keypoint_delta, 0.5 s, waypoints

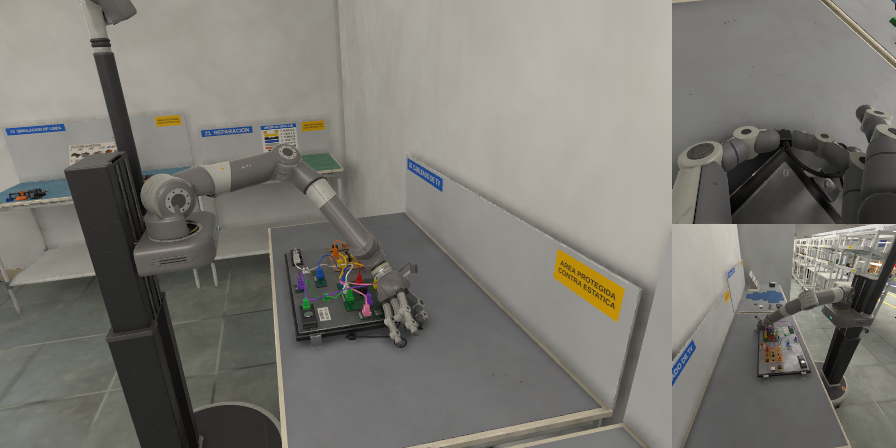R 199 724 1018, 51 66 -55, -55 -24 -80, 11, tips 0 -17 157, 30 96 176, 0 18 160, -30 96 175. Base. Camera 739, -2 36 93, 100 6 0

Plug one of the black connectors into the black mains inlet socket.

R500491500497496491509501509t500503498i500500500m500491496r500499501 B500500500
